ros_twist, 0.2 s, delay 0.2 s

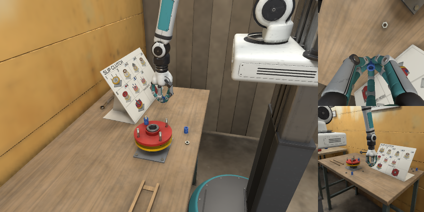R 466 -23 98, 0 0 -100, 96 -29 0, 15, tips 0 -16 147, 15 -5 147, 9 13 147, -8 12 147, -14 -5 147. Base. Camera 191 834 591, 28 -81 -51, -95 -30 -4

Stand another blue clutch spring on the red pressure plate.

twist: {linear: {x: -0.068, y: 0.191, z: 0.084}, angular: {x: -0.01, y: -0.01, z: 0.02}}
gripper: {position: 0.000}
thumb: {thumb_x: 0.000, thumb_y: 0.000, thumb_z: 0.000}
index: {index_x: 0.000, index_y: 0.000, index_z: 0.000}
middle: {middle_x: 0.000, middle_y: 0.000, middle_z: 0.000}
ring: {ring_x: 0.000, ring_y: 0.000, ring_z: 0.000}
little: {little_x: 0.000, little_y: 0.000, little_z: 0.000}
cmd_vel: {linear: {x: 0.000, y: 0.000}, angular: {z: 0.00}}
